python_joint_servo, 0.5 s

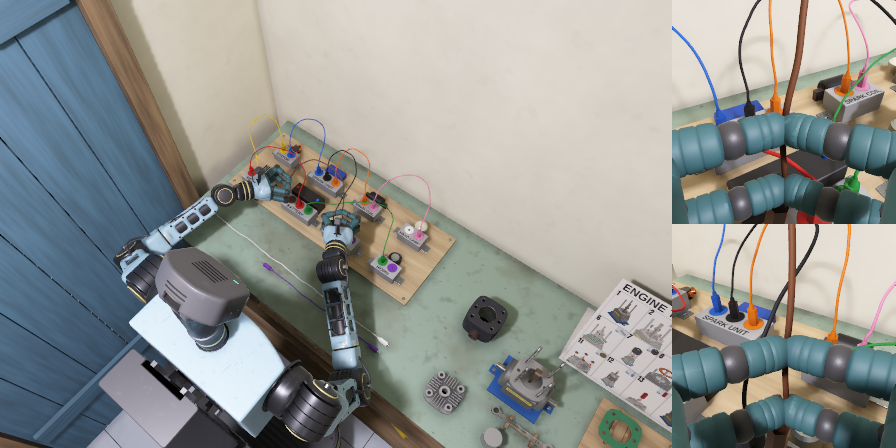R joints 23 3 -44 96 -11 -36 119, 588 92 145, 84 50 -21, 51 -86 0, 0, tips 19 -4 109, 19 7 109, -19 5 110, -19 -5 110. L joints 1 48 -4 103 93 -25 44, 589 285 144, 84 -50 -21, -51 -86 0, 0, tips 19 5 108, 19 -5 108, -19 -5 108, -19 5 108. Torso joints 697. Base. Camera -46 -428 1408, 40 34 -85, 61 -79 -3
right.servo_j([0.397, 0.060, -0.774, 1.667, -0.187, -0.620, 2.077])
right.gripper.move(0.000)
right.move_thumb(0.019, -0.004, 0.109)
right.move_index(0.019, 0.007, 0.109)
right.move_middle(-0.019, 0.005, 0.110)
right.move_ring(-0.019, -0.005, 0.110)
left.servo_j([0.010, 0.834, -0.078, 1.796, 1.616, -0.444, 0.775])
left.gripper.move(0.000)
left.move_thumb(0.019, 0.005, 0.108)
left.move_index(0.019, -0.005, 0.108)
left.move_middle(-0.019, -0.005, 0.108)
left.move_ring(-0.019, 0.005, 0.108)
torso.move(0.697)
base.move(0.000, 0.000, 0.000)

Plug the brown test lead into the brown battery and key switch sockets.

right.servo_j([0.405, 0.027, -0.775, 1.611, -0.223, -0.591, 2.093])
right.move_thumb(0.019, 0.014, 0.089)
right.move_index(0.019, -0.018, 0.077)
right.move_middle(-0.019, -0.020, 0.076)
right.move_ring(-0.019, 0.020, 0.077)
left.servo_j([0.035, 0.817, -0.097, 1.769, 1.611, -0.442, 0.764])
left.gripper.move(0.001)
left.move_thumb(0.019, -0.011, 0.091)
left.move_index(0.019, 0.018, 0.078)
left.move_middle(-0.019, 0.018, 0.079)
left.move_ring(-0.019, -0.018, 0.079)
